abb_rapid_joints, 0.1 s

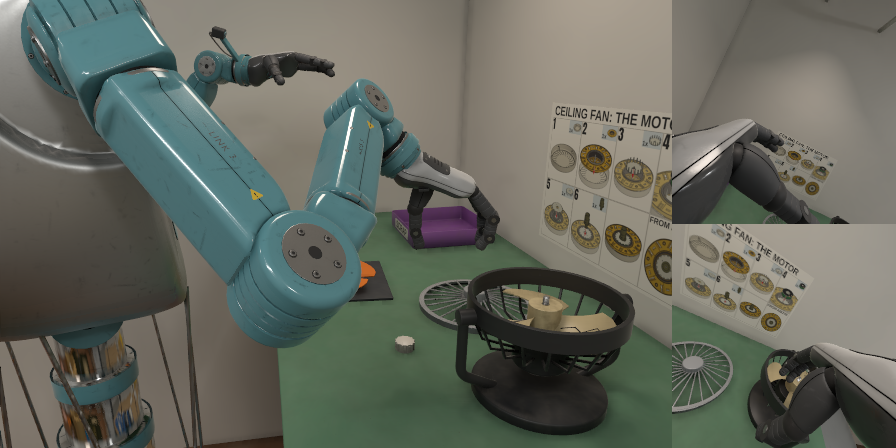R joints 22 44 -22 130 12 -102 78, 453 -319 202, 19 7 -98, 73 -68 9, 70, tips 15 4 124, 24 89 125, 7 89 126. L joints 29 30 -8 130 62 -57 66, 460 97 431, 10 -96 -26, -98 -5 -19, 96, tips 15 12 123, 21 -106 124, 4 -106 125. Torso joints 388. Base. Camera -30 -788 431, 51 81 -30, 84 -54 -2
T_ROB_R: MoveAbsJ [22.4,44.3,-21.8,129.7,12.3,-102.5,77.9], vmax, fine, tool0;
T_ROB_R: g_MoveTo 69.6;
T_ROB_R: Set_thumb [15.1,4.2,124.2];
T_ROB_R: Set_index [23.9,88.8,125.3];
T_ROB_R: Set_middle [6.9,88.8,125.5];
T_ROB_L: MoveAbsJ [29.3,29.6,-7.6,129.6,62.2,-57.2,66.2], vmax, fine, tool0;
T_ROB_L: g_MoveTo 96.0;
T_ROB_L: Set_thumb [15.1,11.9,123.1];
T_ROB_L: Set_index [21.2,-105.6,124.3];
T_ROB_L: Set_middle [4.1,-106.1,125.3];
Set_torso [387.8];
Set_base [0.0,0.0,0.0];

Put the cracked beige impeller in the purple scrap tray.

T_ROB_R: MoveAbsJ [20.9,43.2,-19.8,128.1,8.1,-103.8,83.5], vmax, fine, tool0;
T_ROB_R: g_MoveTo 69.8;
T_ROB_R: Set_thumb [15.5,4.1,124.2];
T_ROB_R: Set_index [23.8,89.0,125.2];
T_ROB_R: Set_middle [6.8,89.0,125.6];
